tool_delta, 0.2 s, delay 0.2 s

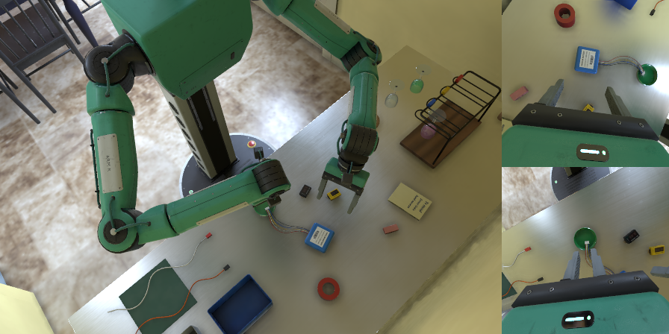R -67 987 436, -12 97 20, 90 2 44, 22. L 128 1007 421, -27 86 -43, -86 -1 51, 83. Camera 1107, -10 87 48, 99 11 0

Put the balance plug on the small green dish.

done
